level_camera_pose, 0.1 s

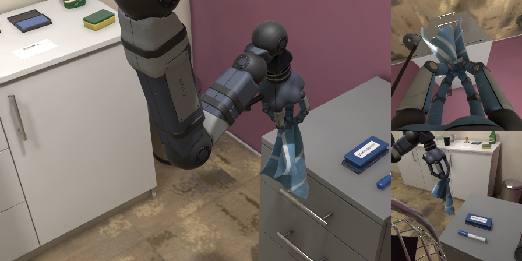R 179 742 1039, 22 95 22, 32 -29 90, 7, tips 0 -13 145, 11 -2 146, 1 10 146, -12 0 146. Base. Camera 1615, -3 59 81, 100 5 0
R545685510522595522532471590007t500500500i500500500m500500500r500500500 B500500500

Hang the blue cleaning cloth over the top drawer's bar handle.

R551690514515598515533481592000t500528480i461502466m499459464r539500467
